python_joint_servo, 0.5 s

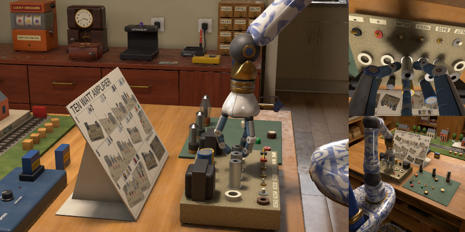R joints -22 15 -1 120 3 43 -48, 417 149 113, 2 4 -100, 38 92 5, 31, tips 0 -23 145, 20 11 146, -22 12 146. Torso joints 510. Base. Camera 341 1435 594, 17 -94 -30, -98 -18 0
arm.servo_j([-0.384, 0.261, -0.009, 2.093, 0.044, 0.752, -0.832])
arm.gripper.move(0.031)
arm.move_thumb(0.000, -0.023, 0.145)
arm.move_index(0.020, 0.011, 0.146)
arm.move_middle(-0.022, 0.012, 0.146)
torso.move(0.510)
base.move(0.000, 0.000, 0.000)

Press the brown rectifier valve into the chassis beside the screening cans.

arm.servo_j([-0.300, 0.190, -0.064, 2.036, 0.047, 0.889, -0.855])
arm.gripper.move(0.051)
arm.move_thumb(0.000, -0.034, 0.147)
arm.move_index(0.029, 0.016, 0.146)
arm.move_middle(-0.028, 0.017, 0.147)
